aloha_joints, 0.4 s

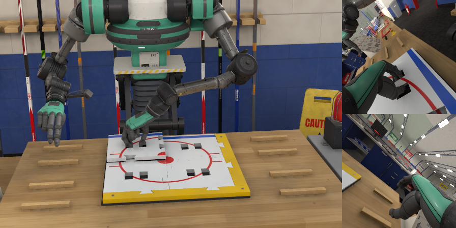R joints -6 35 -2 115 7 -38 25, 522 -312 151, 51 -8 -86, 86 4 50, 67, tips 15 6 124, 24 88 125, 6 88 125, -10 40 66, -21 39 59. L joints 39 29 -71 101 63 -52 -32, 332 -66 41, 1 -6 -100, 0 100 -6, 16, tips 15 -31 124, 24 -62 125, 6 -62 125, -10 -43 56, -22 -42 51. Torso joints 348. Base. Camera 1963 -50 785, -93 6 -36, 7 100 -2
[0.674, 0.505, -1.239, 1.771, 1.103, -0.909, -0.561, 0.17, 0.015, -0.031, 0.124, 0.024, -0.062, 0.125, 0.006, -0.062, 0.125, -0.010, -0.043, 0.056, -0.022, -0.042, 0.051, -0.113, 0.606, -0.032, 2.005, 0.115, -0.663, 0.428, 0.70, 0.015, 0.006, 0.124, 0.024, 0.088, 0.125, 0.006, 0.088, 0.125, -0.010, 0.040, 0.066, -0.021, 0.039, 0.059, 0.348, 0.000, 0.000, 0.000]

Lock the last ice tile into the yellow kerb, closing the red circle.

[0.673, 0.505, -1.237, 1.767, 1.119, -0.906, -0.572, 0.01, 0.018, -0.059, 0.112, 0.021, -0.047, 0.119, 0.006, -0.048, 0.119, -0.011, -0.043, 0.056, -0.021, -0.042, 0.051, -0.114, 0.606, -0.032, 2.006, 0.114, -0.663, 0.428, 0.71, 0.015, 0.005, 0.124, 0.024, 0.088, 0.125, 0.006, 0.088, 0.125, -0.010, 0.041, 0.065, -0.021, 0.039, 0.059, 0.348, 0.000, 0.000, 0.000]
